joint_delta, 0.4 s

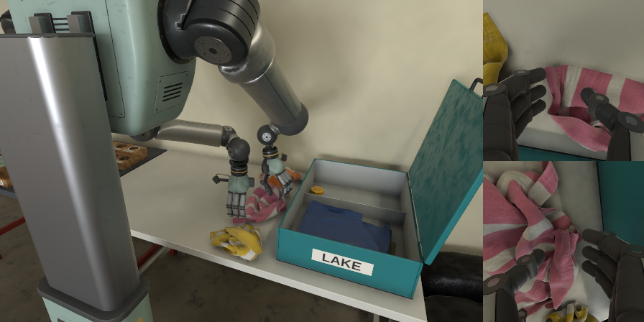R joints 47 14 -52 46 -79 -57 -152, 560 -206 65, -4 -22 -97, -19 -96 22, 45, tips 0 -32 145, 23 31 146, 0 31 147, -23 31 147. L joints 32 -9 -53 54 -69 -67 -53, 420 -106 45, -3 -1 -100, 99 17 -3, 42, tips 0 31 145, 23 -29 147, 0 -29 147, -23 -30 147. Torso joints 922. Base. Camera -416 -487 648, 84 37 -41, 40 -92 -1

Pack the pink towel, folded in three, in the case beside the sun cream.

R475543503537562573410501t500500500i500500500m500500500r500500500 L507501491476533518485501i500500500m500500500r500500500 B500500500
